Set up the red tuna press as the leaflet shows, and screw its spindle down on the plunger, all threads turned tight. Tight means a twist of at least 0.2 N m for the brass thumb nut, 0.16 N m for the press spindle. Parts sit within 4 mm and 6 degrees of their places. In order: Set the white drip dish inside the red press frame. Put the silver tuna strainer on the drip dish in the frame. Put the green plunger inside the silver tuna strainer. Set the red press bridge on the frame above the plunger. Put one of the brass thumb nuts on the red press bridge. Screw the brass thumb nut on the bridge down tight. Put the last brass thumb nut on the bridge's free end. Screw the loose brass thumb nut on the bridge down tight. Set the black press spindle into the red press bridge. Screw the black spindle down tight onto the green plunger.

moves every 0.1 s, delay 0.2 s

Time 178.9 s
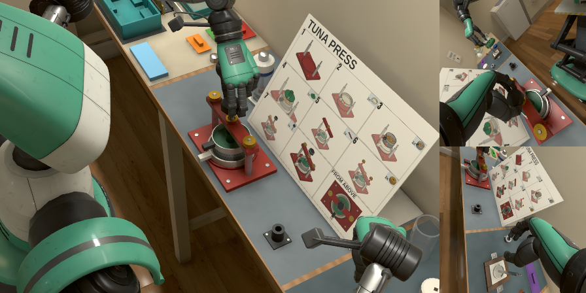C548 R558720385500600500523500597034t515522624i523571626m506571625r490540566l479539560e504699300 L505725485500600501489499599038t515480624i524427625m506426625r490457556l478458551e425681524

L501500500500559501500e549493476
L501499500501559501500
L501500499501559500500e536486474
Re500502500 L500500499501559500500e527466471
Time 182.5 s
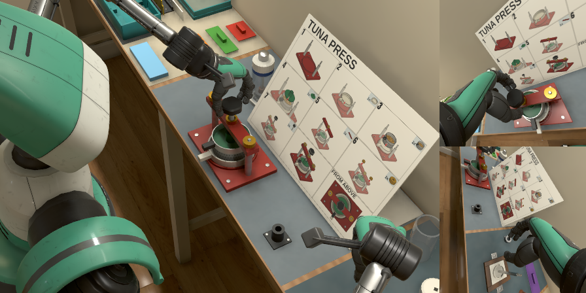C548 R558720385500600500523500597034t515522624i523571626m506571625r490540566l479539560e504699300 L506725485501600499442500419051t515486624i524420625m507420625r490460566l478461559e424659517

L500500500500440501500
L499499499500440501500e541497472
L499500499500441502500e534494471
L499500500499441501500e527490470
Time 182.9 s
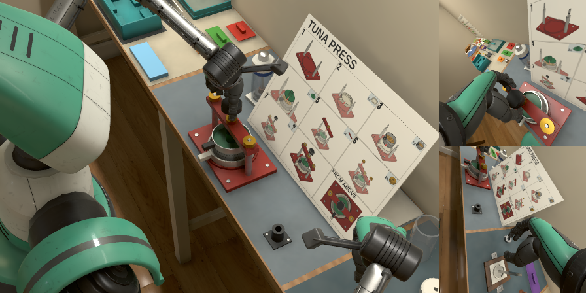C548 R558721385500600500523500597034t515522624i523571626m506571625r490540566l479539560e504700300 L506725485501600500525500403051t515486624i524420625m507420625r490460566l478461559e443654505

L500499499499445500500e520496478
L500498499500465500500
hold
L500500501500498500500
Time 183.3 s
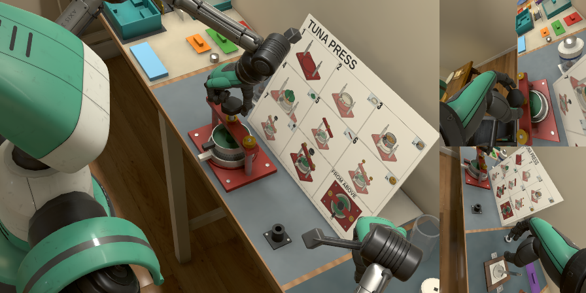C548 R558721385500600500523500597034t515522624i523571626m506571625r490540566l479539560e504700300 L506725485500600500583500444051t515486624i524420625m507420625r490460566l478461559e451652496

hold
hold
Lt500497500i499503500m500503500
L499500500500501500500t500495500i499505500m500505500
L499500500500503500500i500505500m500505500
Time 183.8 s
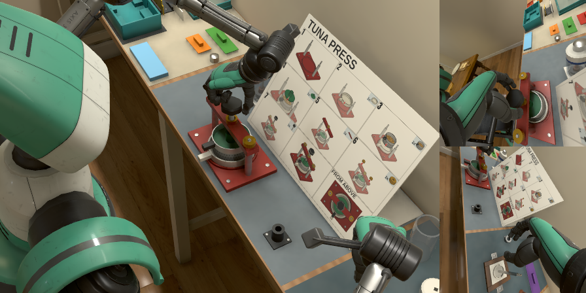C548 R558720385500600500523500597034t515522624i523571626m506571625r490540566l479539560e504700300 L506725485500600500584500446051t515486624i524420625m507420625r490460566l478461559e452652496

L500499500500508500500t499495500i500505500m500505500
L500499500500527500500t499501500i500505500m500504500
L499500500500547500500t500488498i499505499m500506498r500500499l501500499e483488506
L499500499500557500500t502474494i499511498m499512496r500500497l501500497
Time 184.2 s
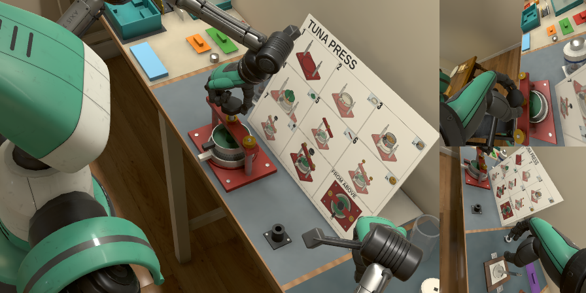C548 R558721385500600500523500597034t515522624i523571626m506571625r490540566l479539560e504700300 L506725485500600500578500438042t516483625i524426625m506425626r490460566l478461559e450652497

L499500499500559500500t503463488i498515496m499516494
L499499500500559500500t502465489r500500497l500500497e463496522
L499499500501559500500t501465488i498518495m500518494r500500497
L499500500501560500500t501466489m500517494r500500497l501499498e453516534
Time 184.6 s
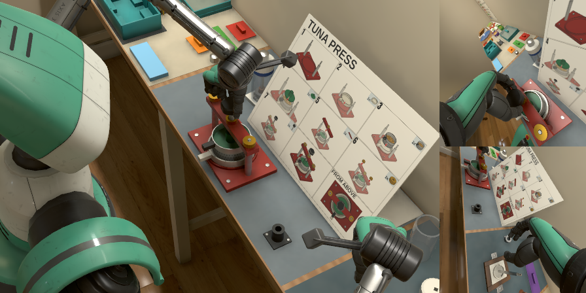C548 R558721385500600500523500597034t515522624i523571626m506571625r490540566l479539560e504700300 L506725485500600500507500400039t517480624i523427625m506427625r490460563l479461557e437648504

L499499500500559500500t500469490i499516496m500516495r500500497l501499498
L499499500499559500500t500472492i499515497m500515495r500500497l500499498
L499499500500558500500t499475493i499513497m500513496l500500498
L499499500500554499500t499478495i499512498m500512497r500499498l500500498
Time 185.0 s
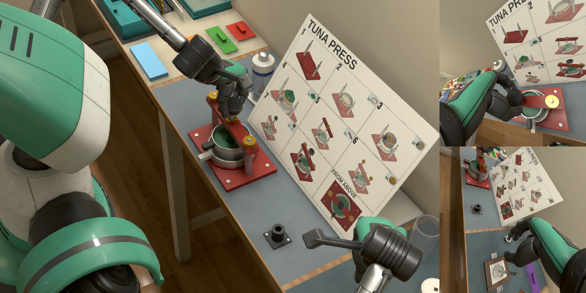C548 R558721385500600500523500597034t515522624i523571626m506571625r490540566l479539560e504700300 L506725485499600500428499431039t516480624i524427625m506427625r490460560l479460554e417657518

L499499500499550499500t499480496i499511498m500511497l500499498e471525511
L500499501499547499500t499481496i499510498
L500499501499546499500t500483496m500510497r499499499e494525507
L500499501499545500500i499509498e505531508
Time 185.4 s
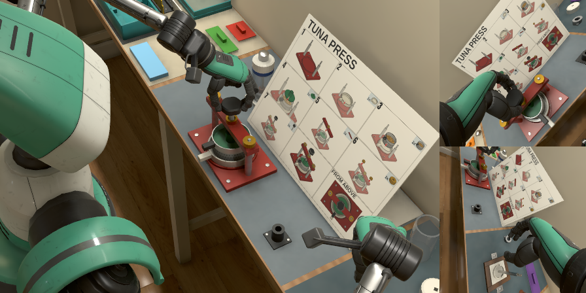C548 R558720385500600500523500597034t515522624i523571626m506571625r490540566l479539560e504699300 L506725485499600501400499502039t515481625i524427625m506426626r491459557l479459551e405668523

L501499501500547500500t501480496i499510498m500511497r500499499e516531507
L501499501500550500500t501475494i499512498m500513496r500498499
L500499501499553500500t501473493i498513497m500514495
L501499501499556500500
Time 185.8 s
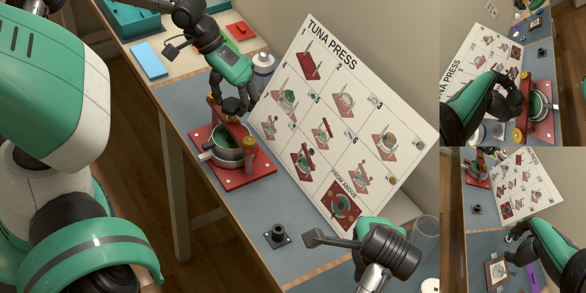C548 R558721385500600500523500597034t515522624i523571626m506571625r490540566l479539560e504700301 L506725485500600501424499565039t516481624i524427625m506427626r490458556l478459551e410679526

L501499500500559500500t500474493m500513496e550502490
L501499500501559501500
L501499500501559501500e553497480
L501499500500559501500t500475494i499512497e548494477
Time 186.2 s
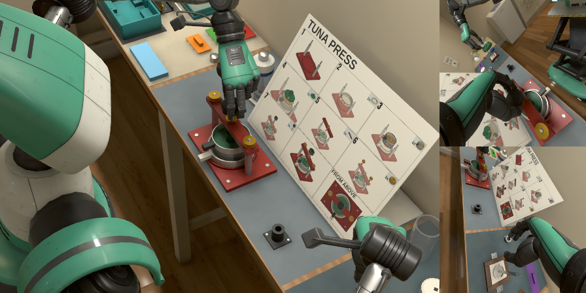C548 R558720385501600500523500597034t515522624i523571626m506571625r490540566l479539560e504700300 L505725485501600500497500600039t516481624i524427625m506427625r490457556l478459551e430681522

L501499500501560501500
L501499500502560501500t500476494m500512496e538487473
L501499499501559500500e529467471
L500499499501559500500t500477495e520455469
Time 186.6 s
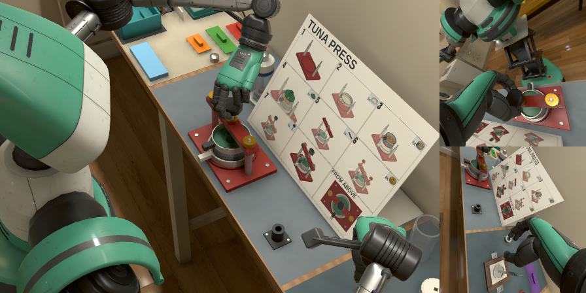C548 R558721385500600500523500597034t515522624i523571626m506571625r490540566l479539560e504700300 L506725485500600499575500566039t516481624i524427625m507427625r490457556l478459551e448678512

L500499500502544501500e512466476
L500499500502521501500t499476494
Lt499474493m499513496
hold
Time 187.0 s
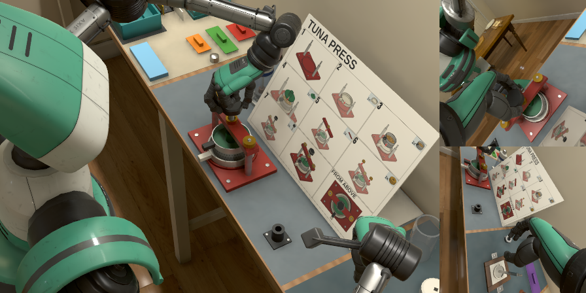C548 R558721385500600500523500597034t515522624i523571626m506571625r490540566l479539560e504700301 L506725485500600499600500502039t516481625i524427625m507427625r490457556l478459551e453666504

hold
Lt500488498i499506499m500506498
L500499499500499500500t501500500i500499500m501500500
L500499499500497500500t500501500m500499500
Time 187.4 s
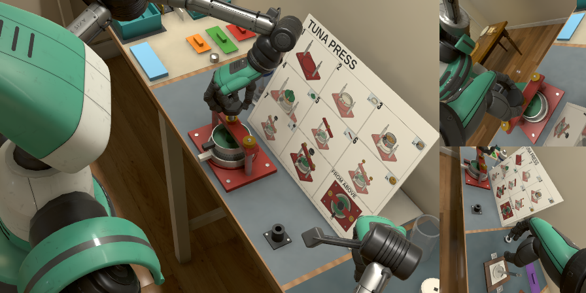C548 R558720385500600500523500597034t515522624i523571626m506571625r490540566l479539560e504700301 L506725485500600500600500500039t516481624i524427625m506427625r490457556l478459551e453666504

L500499500500495500500t500501500i500499500m500499500
L500499500500481500500t500502500i500498500m500498500
L500499500500460500500t500503500i500497500m500497500e491502509
L500500501500446500500t500504500i500495500m500496500r500501502l500502502
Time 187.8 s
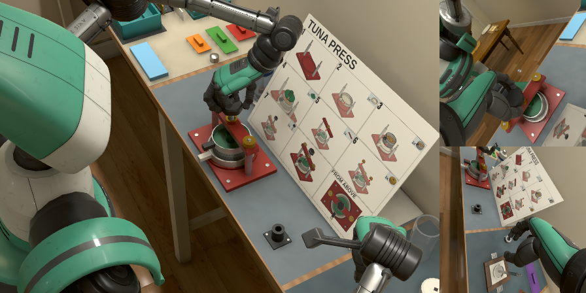C548 R558721385500600500523500597034t515522624i523571626m506571625r490540566l479539560e504700300 L506725485500600500600500507044t516483625i525425625m507424625r490457556l478459551e452666504

L499500501500441500500t499502500i499496500r500502506l500502505e474499520
L499500501499441500500i499499500r500501504l501502505e466506526
L499498500499441499500l500500502e457515531
L499499500499441499500r500500502l500500502
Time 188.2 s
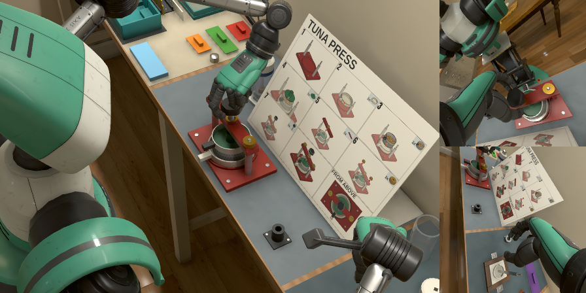C548 R558721385500600500523500597034t515522624i523571626m506571625r490540566l479539560e504700300 L506725485500600501566500575051t516487625i524420625m507420626r490459560l478461554e443667512

L499499501499440499500
L500499500499440499500r500500502e446497515
L499499500499441499500r500500502l501500502
L499499499499445499500r500500502
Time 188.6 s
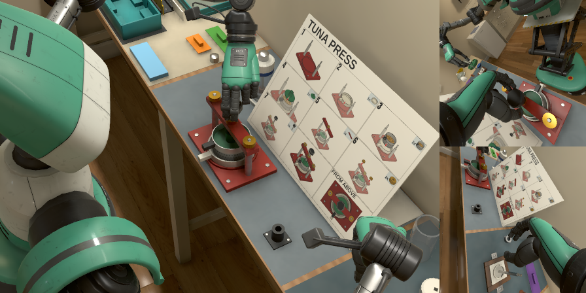C548 R558721385500600500523500597034t515522624i523571626m506571625r490540566l479539560e504700300 L506725485499600501485499599051t515487625i524421625m507420626r490459562l478461557e422670522

L499499499499450499500r500500502e465491500
L500499499500454499500l500500501
L500499499500457500500r500501501
L499500499499460500500r500501501e491490496
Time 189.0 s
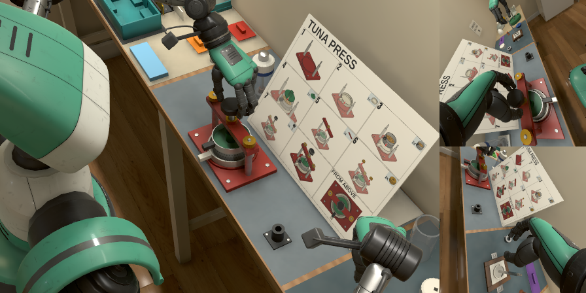C548 R558721385500600500523500597034t515522624i523571626m506571625r490540566l479539560e504700300 L506725485499600500419499559051t515487625i524421625m507420626r490459565l479461559e406666523

L499500499500460500500e499500500
L500500500500457500500e508507503
L501500500500454500500e519510504
L501500500500450500500
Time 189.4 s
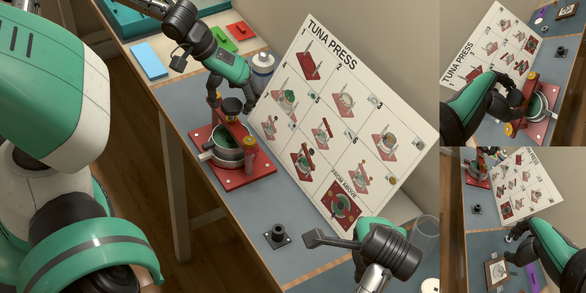C548 R558721385500600500523500597034t515522624i523571626m506571625r490540566l479539560e504700300 L505725485499600500400499503051t515487625i524421625m507420626r490460566l479461559e406665522

L501500500500445500500
L501499500501442500500
L500500500501441501500
L500500500500441501500e553482471
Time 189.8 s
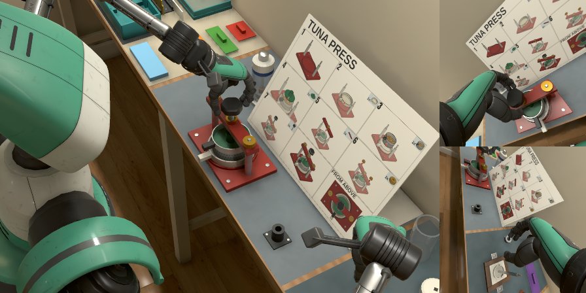C548 R558720385500600500523500597034t515522624i523571626m506571625r490540566l479539560e504700300 L506725485500600499425500433051t515487625i524421625m507420626r490460566l479461559e422661518

L500500500500440501500e548485469
L500499500500440501500e543491470
L499500499500441501500e536492470
L499500499500441501500e529489469
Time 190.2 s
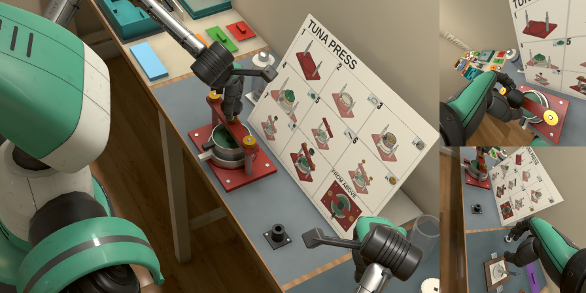C548 R558721385500600500523500597034t515522624i523571626m506571625r490540566l479539560e504700300 L506725485501600500503500400051t515487625i524421625m507420626r490460566l479461559e441655507

L499500499500441501500e524491471
L500499499500454500500e516495480
L501499500500477500500
hold
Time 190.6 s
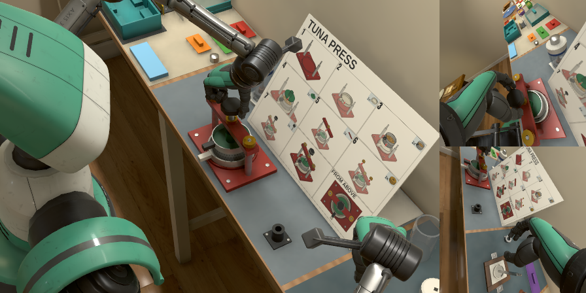C548 R558721385500600500523500597034t515522624i523571626m506571625r490540566l479539560e504700300 L506725485500600501577501437051t515487625i524421625m507420626r490460566l479461559e451651495

L499500500499500500500
hold
Lt500495500i500505500m499505500
hold
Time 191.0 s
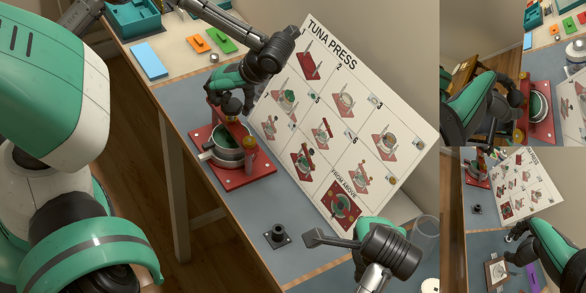C548 R558721385500600500523500597034t515522624i523571626m506571625r490540566l479539560e504700300 L506725485500600500584500446051t515487625i524421625m507420626r490460566l479461559e452652495

L500500500500502500500t500495500i500505500m500506500
L500500500500504500500t500495500i500501500m500505500
L500500500500517500500t500494499i500502500m500503499
L500500501500538500500t501481496i499509498m500509497r500500498l500500498e487490504
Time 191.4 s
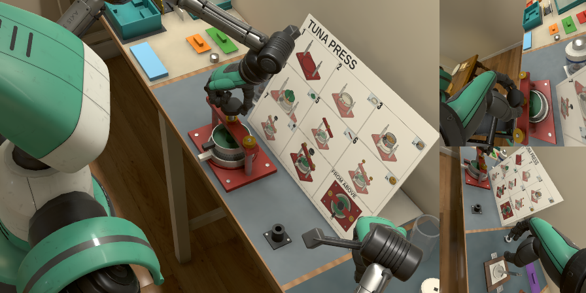C548 R558721385500600500523500597034t515522624i523571626m506571625r490540566l479539560e504700300 L506725485500600500583500444042t515483625i524425625m506425626r490460566l479461559e452652495

L499500501500553500500t502469491i498516497m500515495r500500497l501500497
L499499500501558500500t503466489i498517496m500516494r500500497
L499499500501559500500t503464488i498519496m500518494r500500497l501499497e465491519
L500500500500559500500t503466489r500500497
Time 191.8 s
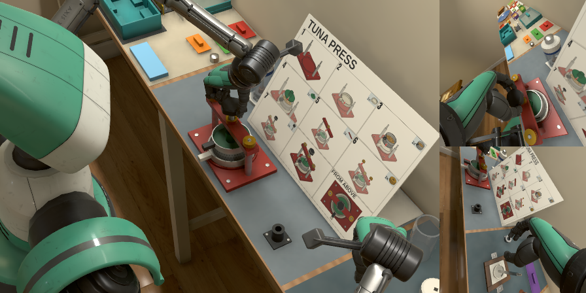C548 R558721384500600500523500597034t515522624i523571626m506571625r490540566l479539560e504700300 L506725485500600500538500408039t515480624i523426625m506427625r490460563l479461557e443648499

L500499500500559500500t503468490i499517496m499516495r500500497l500500498e456516536
L500499500500559500500t502471492i499515497m499514496r500500497l500500498
L500500500500559500500t502476493i499513497m500512496l500500498e449535537
L500499499500559500500t501479495i499511498m501510497r500499497l500499498
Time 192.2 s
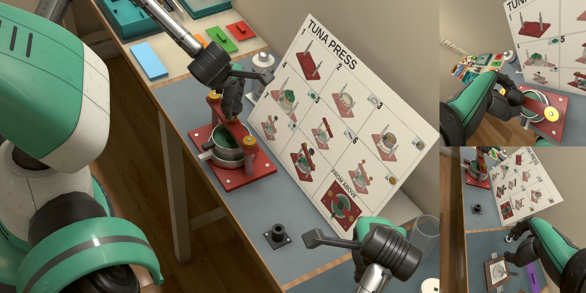C548 R558721385500600500523500597034t515522624i523571626m506571625r490540566l479539560e504700300 L506725485500600500453500412038t515480624i524426625m506427625r490460560l479460554e425652513

L500499500500556499500t501482496i499509498m500509497
L500499499500551499500t501483496l500499499
L500499499500548500500t501483497m500509498r499499499l500499499
L500499499500547500500t501480496i499511498m500510497
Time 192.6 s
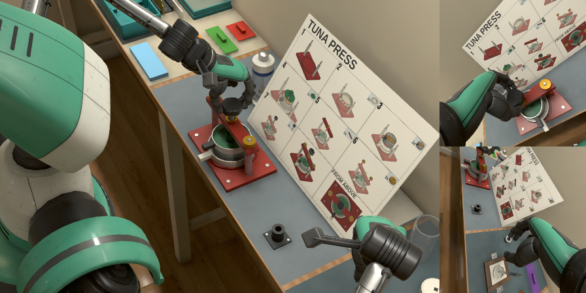C548 R558720385500600500523500597034t515522624i523571626m506571625r490540566l479539560e504700300 L506725485499600500403499476039t515480624i524426625m506427625r490459557l479459552e407667523

L500498500500546499500t502476494i499512497m500512496r500498499e499519505
L500498500500546499500t503475493i499513497e509525506
Re500499500 L500499500501549499500e520527505
L500499500501552500500t502475494
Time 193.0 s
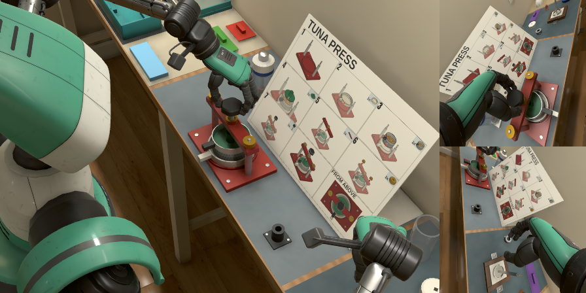C548 R558720385500600500523500597034t515522624i523571626m506571625r490540566l479539560e504700300 L506726485499600500409499542039t515481624i524427625m506427625r490457556l478458551e407676525

L500498499500555500500
L500498499500558500500
L500499500500559500500e550502488
L500499500501560500500t501477494i498512498m500511497r499500500
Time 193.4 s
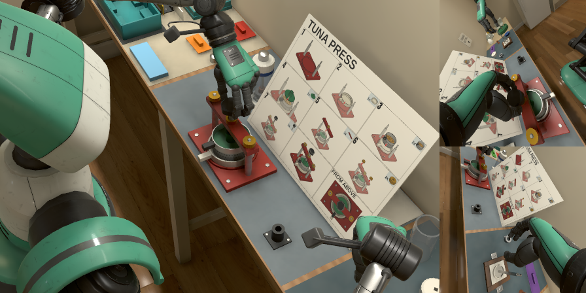C548 R558721385500600500523500597034t515522624i523571626m506571625r490540566l479539560e504699300 L506726485499600500465500594039t516481624i524426625m506427625r490457556l478458551e422682525

L500499499501560500500e550492478
L500499500501559500500
L500499500502559500500e540491475
L500499499502560500500e532476473
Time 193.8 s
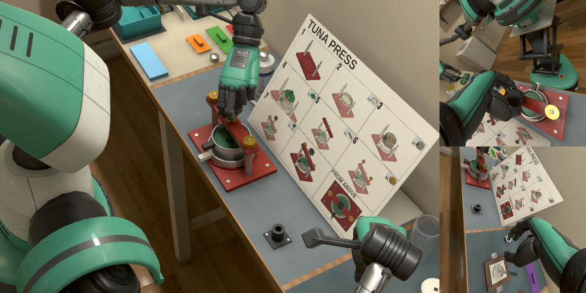C548 R558720385500600500523500597034t515522624i523571626m506571625r490540566l479539560e504699300 L506726485500600499549501587039t516480624i524426625m506427625r490457556l478458551e442681516

Re500501500 L500499499502560500500t500478495e524457470
L500499500502554500500e515457472
L499499501502533500500
L500499501502512500500t498479495m500510497
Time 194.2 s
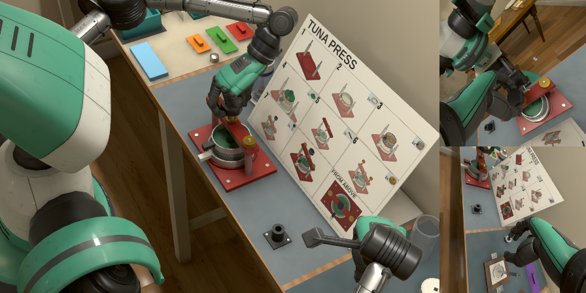C548 R558720385500600500523500597034t515522624i523571626m506571625r490540566l479539560e504700300 L506726485500600498598500519039t517480624i524426626m506427626r490457556l478458551e453668505

L500499501i499511498
hold
Lt499485497i499508498m500507498
L500499500501499500500t500496500i500502500m500502500
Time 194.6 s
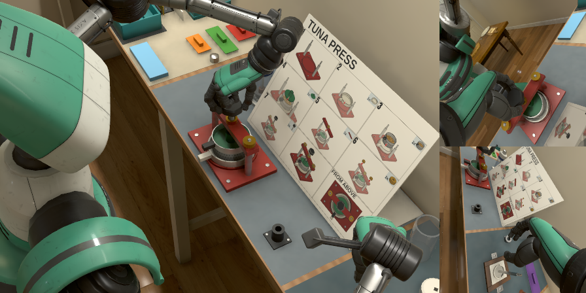C548 R558721385500600500523500597034t515522624i523571626m506571625r490540566l479539560e504700300 L506726485499600499600501500039t516481624i524426626m506427626r490457556l478458551e453667504

L500499500501498500500t501501500i500499500m500499500
L500499500501496499500t501501500i500499500m500499500
L500499500500490499500t501501500i500498500m500499500e497497501
L500499500500471500500t501502500i500498500m500498500
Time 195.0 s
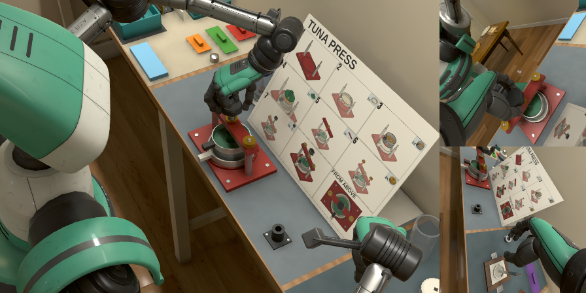C548 R558721385500600500523500597034t515522624i523571626m506571625r490540566l479539560e504700300 L506726485499600500600501502042t516482625i524425626m506425626r490457556l478458551e453666504

L500500501500452500500t500505500i500495500m500494500r500501502l500501501e486503513
L500500502500442500500i500497500m500495500r500502504l500501503
L499499502499441500500t499502500r500501503e469501523
L499499500499441499500r500501506l501501505e460507528
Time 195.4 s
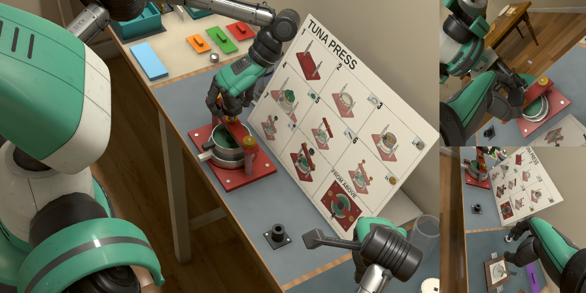C548 R558721385500600500523500597034t515522624i523571626m506571625r490540566l479539560e504700300 L506726485500600501587500550050t516486625i524421626m506421626r490458557l478459552e448667509

L499499500499441499500t499499500e454514530
L499500501499440500500m500501500r500501505l500500503
L499500501499440500500r500500502l500500502
L499498500500441499500m501501499r500500502e447498513
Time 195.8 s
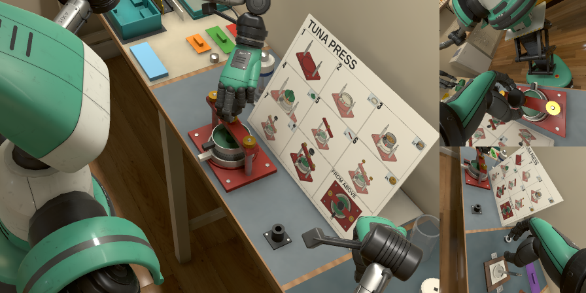C548 R558721385500600500523500597034t515522624i523571626m506571625r490540566l479539560e504700300 L506726485499600501518499598052t515487625i524420626m506419626r490459563l478460557e430671520

L499499499500442499500e450493507
L499499499499447498500l501500501
L499499499499452498500e469488498
L500499499500456499500
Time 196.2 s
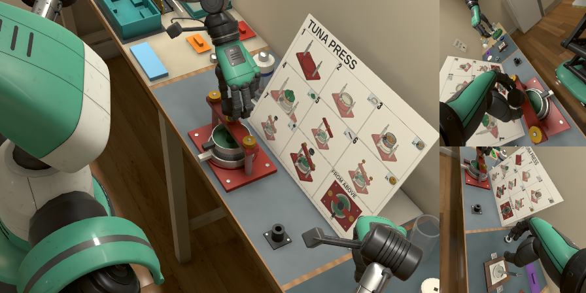C548 R558720385500600500523500597034t515522624i523571626m506571625r490540566l479539560e504700300 L506726485499600501437499578051t515486625i524420626m507421625r490460566l478460559e410669523

L500499499500459500500e488486495
L500500499500461500500e495497499
L500500500500459500500e504506502
L500500500500456500500e513510504
